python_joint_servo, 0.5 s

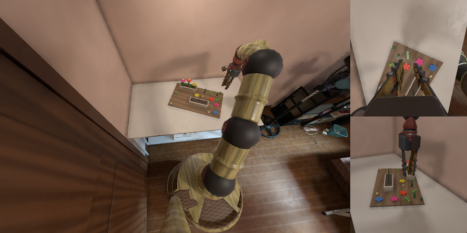R joints 30 39 8 71 0 62 62, 658 -360 193, 0 0 -100, -100 4 0, 28. Torso joints 171. Camera 45 175 886, 50 -9 -86, -18 -98 0
arm.servo_j([0.522, 0.685, 0.148, 1.231, 0.000, 1.076, 1.089])
arm.gripper.move(0.028)
torso.move(0.171)

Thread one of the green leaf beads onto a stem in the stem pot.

arm.servo_j([0.521, 0.685, 0.148, 1.229, 0.000, 1.078, 1.090])
torso.move(0.127)
